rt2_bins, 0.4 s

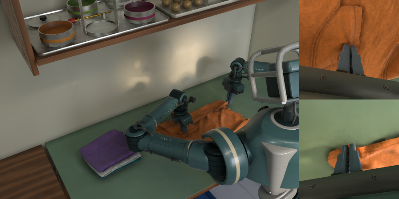R 571 -182 33, -2 14 -99, -99 -14 0, 4. L 471 130 31, 3 -18 -98, -99 -13 0, 2. Base. Camera -565 680 1075, 75 -28 -59, -38 -93 -4

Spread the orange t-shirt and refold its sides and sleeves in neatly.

0 129 126 125 128 126 128 241 127 122 124 128 128 128 255 128 128 128
